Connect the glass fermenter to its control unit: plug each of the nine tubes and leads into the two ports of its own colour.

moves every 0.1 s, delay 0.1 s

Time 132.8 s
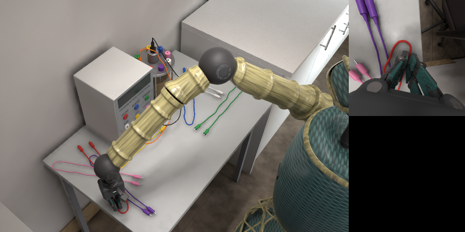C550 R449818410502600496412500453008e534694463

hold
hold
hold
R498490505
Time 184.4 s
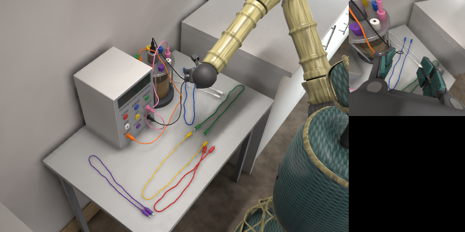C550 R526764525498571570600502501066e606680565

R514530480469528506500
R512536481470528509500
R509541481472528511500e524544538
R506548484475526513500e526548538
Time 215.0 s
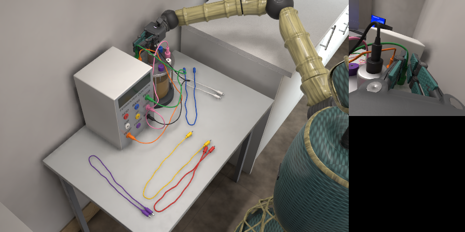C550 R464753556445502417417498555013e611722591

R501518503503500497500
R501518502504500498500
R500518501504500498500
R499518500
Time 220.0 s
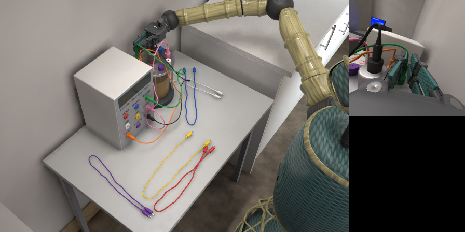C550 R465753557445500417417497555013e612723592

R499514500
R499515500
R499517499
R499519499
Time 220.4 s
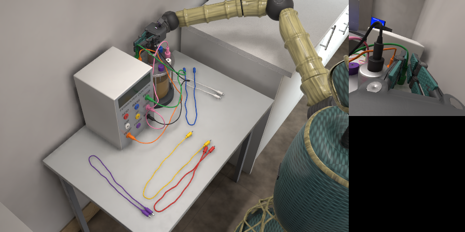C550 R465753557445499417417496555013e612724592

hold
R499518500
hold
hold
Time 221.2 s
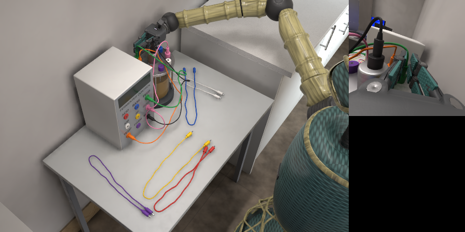C550 R464755557445499417417497555013e612724592

R500498500502500499510
R500498500501500499508
hold
hold
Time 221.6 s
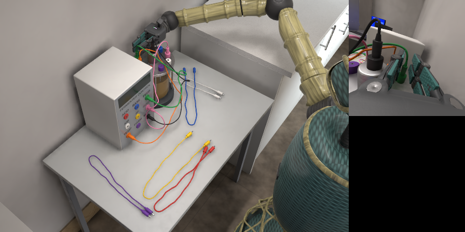C550 R464754557445501416416498555021e612723591

R500499499
hold
hold
hold
R507499509
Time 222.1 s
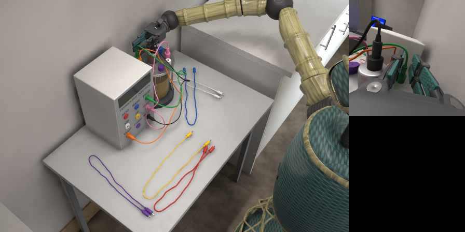C550 R464754557445501417417498555021e612723591

R514497520
R520495528
R523492528502500500500
R526481518506499498500
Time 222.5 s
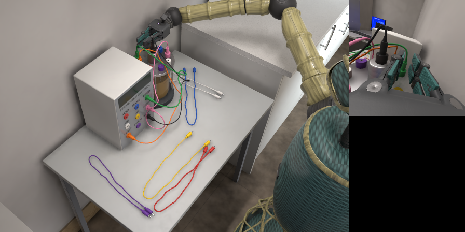C550 R470753565445501417417498555021e617723593

R528468504511497497540
R529459487517493497540
R529458475520488497540e515461487
R526465466522481497527e498462483
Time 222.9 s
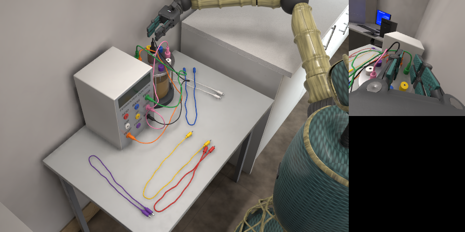C550 R482741568449516415414493551039e628714592

R523477459522474498500e482463479
R518491456519468500500
R515503456516464501500
R511512456514462502500
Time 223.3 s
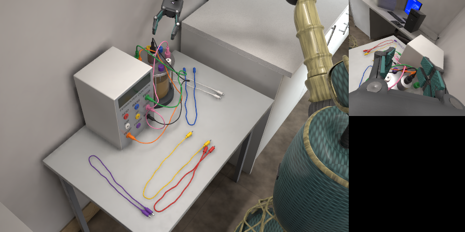C550 R492731552480544412402484514066e622699584

R508515455512462503500
R508516453510462504500e452491475
R508517453509462505500e455493474
R507516453508462506500e459491473
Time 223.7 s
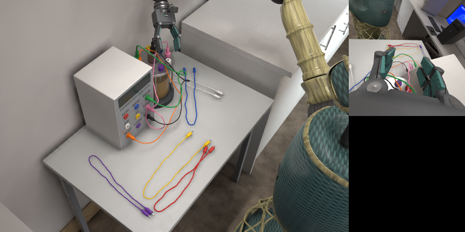C550 R497736534524560424411482458066e603692574

R507514451507463507500e463489472
R506513450506464508500e467489471
R505513451505465508500e469491471
R503514452504465508500e470492470
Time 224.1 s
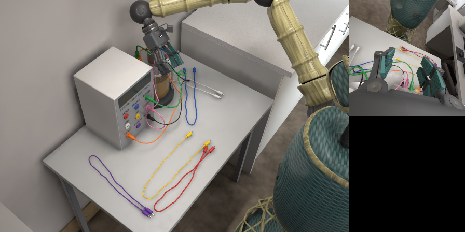C550 R499743513553571453450482415066e586688562

R501515452503465509500e470493469
R498515452502465509500e471495469
R495516452501465509500
R492519453500465508500e474487458
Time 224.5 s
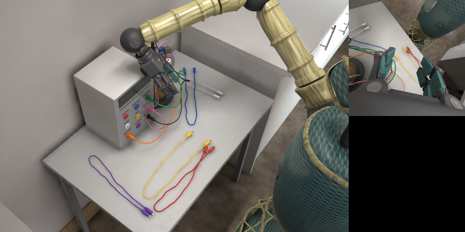C550 R499749492559580488503483401066e573685549

R490520454500465508500e476486457
R489519454499465508500e477495464
R487521455497465508500e477503471
R486522457496465507500e478506474
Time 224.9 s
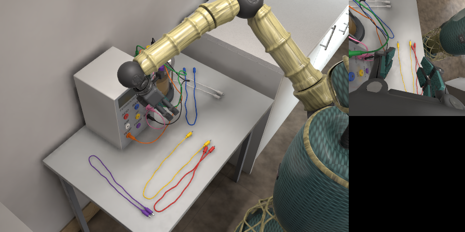C550 R495758472548586518555487418066e562681531

R486521456496465507500e479508476
R487522454495465507500e480510479
R486522454494465506500e482512481
R486523455493466505500e482514484
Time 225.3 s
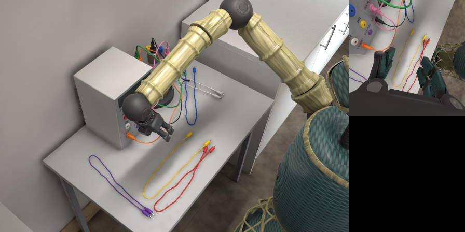C550 R488767452525591533591490459066e552685520

R486523455492466504500e482516486
R486523455492465503500e482519488
R486524455491465502500e481522489
R486525456491465501500e481525490
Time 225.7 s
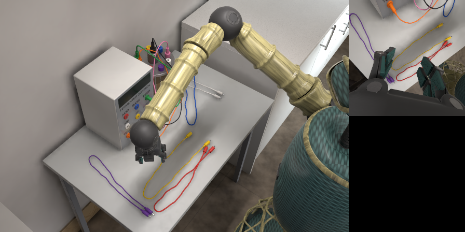C550 R482777433503595531599493512066e543692513

R486526456491466500500e480529491
R486529458492467499500e479533490
R486532461492469499500e480534490
R488536472494476499500e483533493
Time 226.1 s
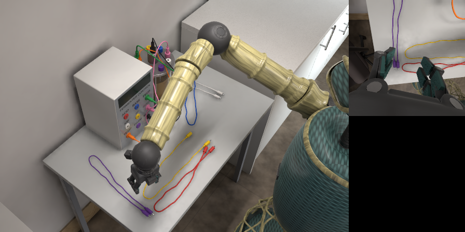C550 R476789413490598518579497561066e534704507

R491538484496485499500e486530496
R493531494497493500500e491521499
R496521500e496512502
R499512502e498507502
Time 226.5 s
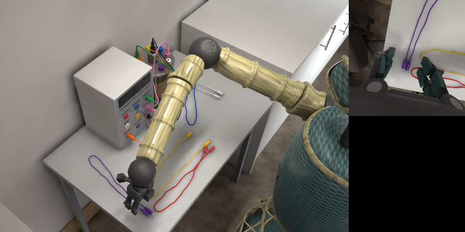C550 R471804404489599509561499579066e528716504

R499506502
R499503501
hold
hold
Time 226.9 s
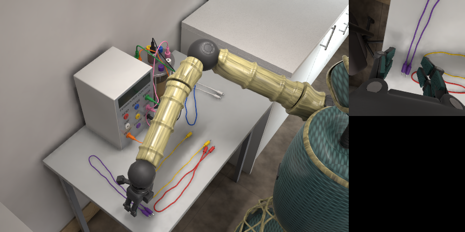C550 R471808405488599509561500579066e527718505

hold
hold
hold
R500500501
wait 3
R499503502501500500460
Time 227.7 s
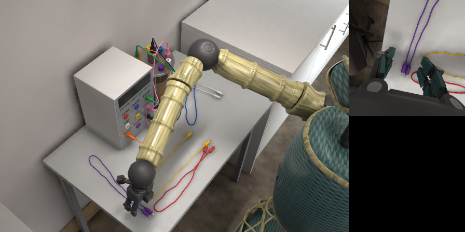C550 R471808405488599509561500579066e528718505

R498506504501499499460
R497508504500499499460
R497508504500500500471
R498509503
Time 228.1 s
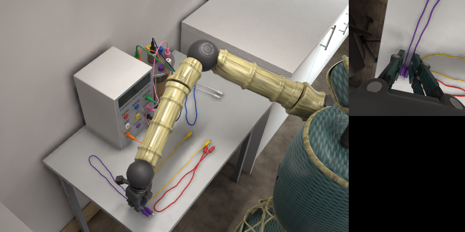C550 R470810407489599509560499580019e527719505

R499511501
R499511500e498508501
R499508500
R500506501
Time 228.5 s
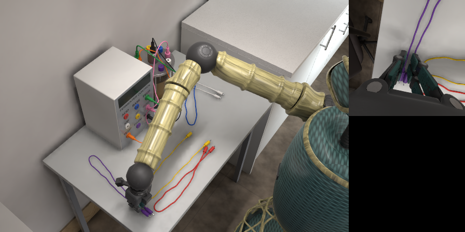C550 R469815407489599509561499579014e526722505

R500505500
hold
hold
hold
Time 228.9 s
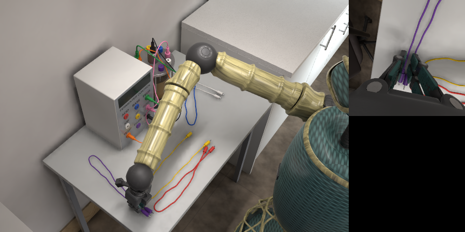C550 R469816407489599509561499579014e526722505

R500503500500500500486
hold
hold
R500502500
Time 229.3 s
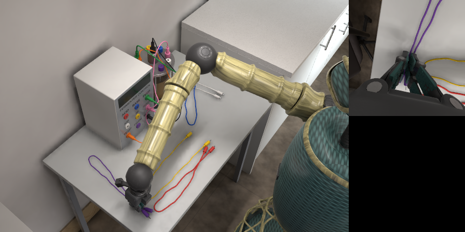C550 R469816407489599509561499580005e526723505

hold
hold
hold
hold
R499497498
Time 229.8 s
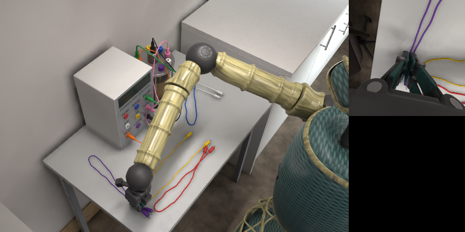C550 R469816408489599509561499580005e526723505

R498492496
R496492493
R493495491e497503493
R491499489
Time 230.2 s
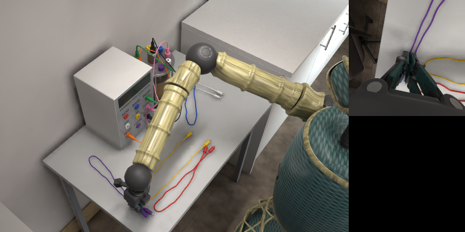C550 R468814405489599509561499580005e526721504

R492503490
R495505492
R498507496500500501512
R499505499
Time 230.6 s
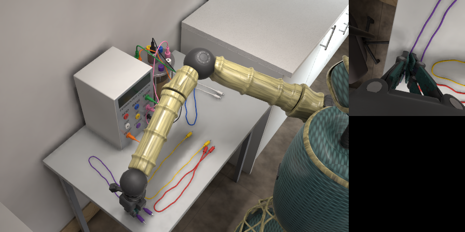C550 R465815401489599510561499579005e524723499

hold
hold
R500498500
R500493499
